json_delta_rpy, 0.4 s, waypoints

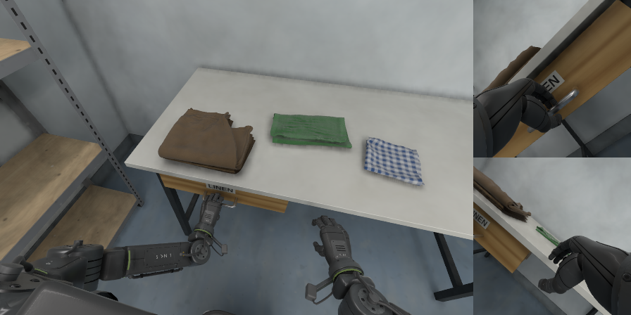R 393 -130 827, 51 17 -85, 84 14 53, 39, tips 12 14 105, 17 65 105, 3 66 105, -11 65 102, -23 67 92. L 489 173 685, 74 0 -67, -67 0 -74, 19, tips 13 -27 103, 18 -57 105, 4 -59 105, -11 -60 102, -24 -63 92. Base. Head 14 49. Camera 128 19 1386, 64 16 -75, 25 -97 0

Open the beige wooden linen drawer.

{"right": {"position": {"x": 0.2, "y": 0.5, "z": -0.6}, "thumb": {"thumb_x": 0.2, "thumb_y": 0.5, "thumb_z": 0.0}, "index": {"index_x": 0.0, "index_y": 0.2, "index_z": 0.0}, "middle": {"middle_x": 0.0, "middle_y": -0.8, "middle_z": 0.0}, "ring": {"ring_x": 0.1, "ring_y": -0.7, "ring_z": 0.0}, "little": {"little_x": 0.0, "little_y": 0.2, "little_z": 0.0}}, "left": {"position": {"x": -0.1, "y": 0.0, "z": 0.0}, "rotation": {"roll": -0.1, "pitch": 0.2, "yaw": 0.0}, "grip": 0.30, "thumb": {"thumb_x": -1.0, "thumb_y": 6.4, "thumb_z": 1.8}, "index": {"index_x": 0.0, "index_y": -0.7, "index_z": 1.0}, "middle": {"middle_x": 0.0, "middle_y": 1.3, "middle_z": 0.0}, "ring": {"ring_x": 0.0, "ring_y": 3.1, "ring_z": 0.0}, "little": {"little_x": 0.5, "little_y": 4.1, "little_z": 0.0}}, "base": {"forward": -0.4, "left": 0.5, "turn_left": 0.0}, "head": {"pan": -0.1, "tilt": 0.1}}
